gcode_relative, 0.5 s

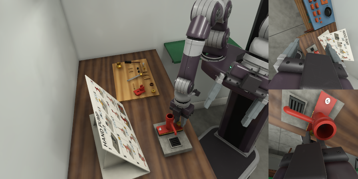R 403 -89 64, 0 0 -100, 12 -99 0, 23. L 518 142 402, 51 -5 -86, 42 -86 30, 94. Base. Camera 909 292 815, -43 -62 -66, -77 63 -8

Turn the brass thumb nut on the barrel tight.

T1 G91 G1 X2.1 Y6.3 Z0.4 A-0.1 B0.0 C-42.4 S0.3
